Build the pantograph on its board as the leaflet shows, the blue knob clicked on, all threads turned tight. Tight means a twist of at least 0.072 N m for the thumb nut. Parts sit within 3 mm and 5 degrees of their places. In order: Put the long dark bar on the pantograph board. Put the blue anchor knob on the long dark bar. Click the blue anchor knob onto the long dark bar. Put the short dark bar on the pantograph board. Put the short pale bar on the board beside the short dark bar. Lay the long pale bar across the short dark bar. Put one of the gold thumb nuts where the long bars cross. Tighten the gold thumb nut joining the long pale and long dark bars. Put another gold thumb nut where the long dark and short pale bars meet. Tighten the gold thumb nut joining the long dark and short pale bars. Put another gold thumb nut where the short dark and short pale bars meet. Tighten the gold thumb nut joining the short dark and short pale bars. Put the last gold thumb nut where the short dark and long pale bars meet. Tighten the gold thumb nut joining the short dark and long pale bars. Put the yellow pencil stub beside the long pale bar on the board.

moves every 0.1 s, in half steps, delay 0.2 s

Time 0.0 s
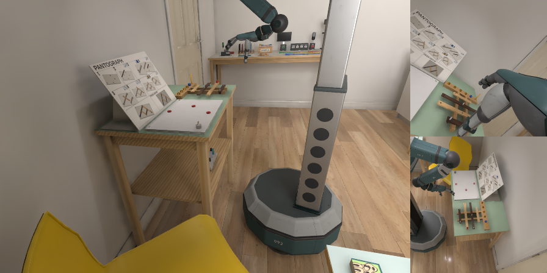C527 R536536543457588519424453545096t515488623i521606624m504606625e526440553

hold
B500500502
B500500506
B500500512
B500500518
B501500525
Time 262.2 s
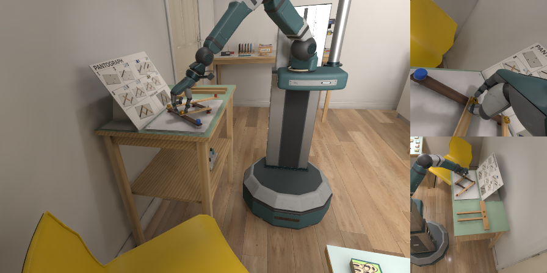C527 R469578470494600498408494462010t512529624i520564625m507544571e560471511

Rt501509499i500492499
Rt506510499i495490498
Rt507509498i494490497
Rt508505499i496494498
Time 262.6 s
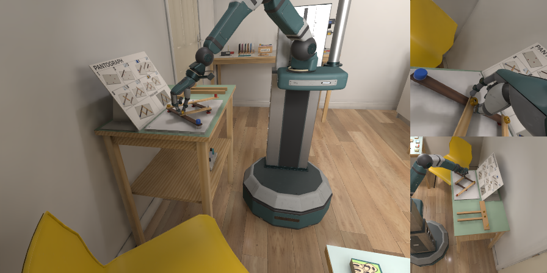C527 R469578470494600498408494462000t504537624i528556625m506544571e560471511

Ri496495498
Rt508505499
Rt509505498i496495497
Rt509506498i495494497
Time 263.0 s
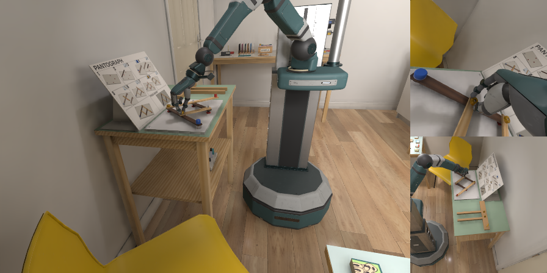C527 R469578470494600498408494462000t506536624i524556625m506544571e560471511

Rt510507498i495494497
Rt510508497i495493497
Rt509509497
hold
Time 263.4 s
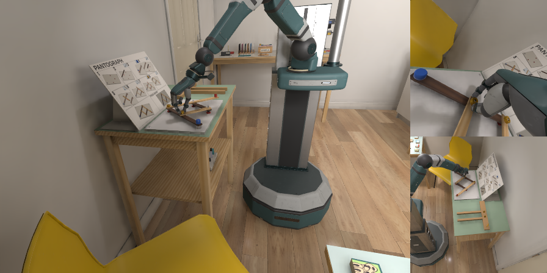C527 R469578470494600498408494462004t511533624i518560625m506544571e560471511

Rt503498500i499502500
Rt502495500i499505500
R500500500t500496500i500505500
Rt495498500i505503500
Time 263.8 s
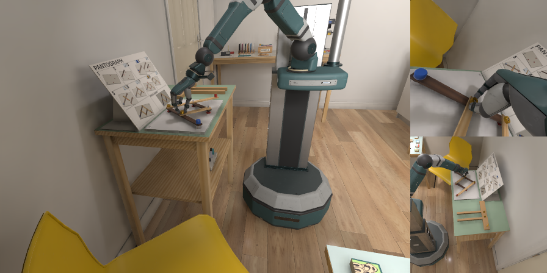C527 R469578470494600498408494462007t516531624i515562625m507544571e560471511

Rt489502500i510499500
Rt486505500i512495500
Rt490507500i509493500
Rt497508499i503492499
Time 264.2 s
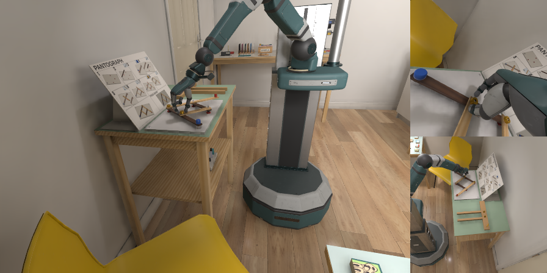C527 R469578470494600498408494462009t510530624i522564625m506544571e560471511

Rt504509499i497491498
Rt508510499i495490498
Rt508506500i495494499
Rt508505499
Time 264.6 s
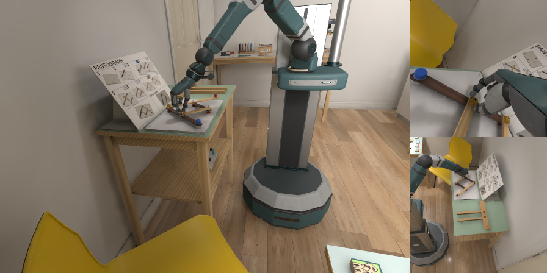C527 R469578470494600498408494462000t504537624i527556625m506544571e560471511

Ri496495497
Rt509505498i496494497
Rt509506498i495494497
Rt510506497i495494497
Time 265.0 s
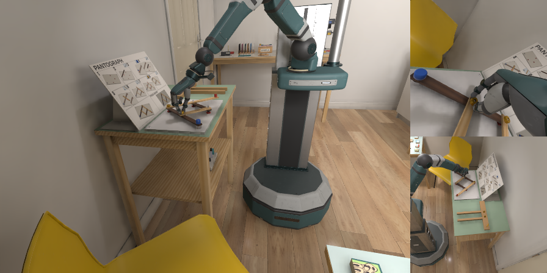C527 R469578470494600498408494462000t506536624i523557625m506544571e560471511

Rt510508497i496493497
Rt509509497i497492497
Rt508509497
Rt504499500i499501500
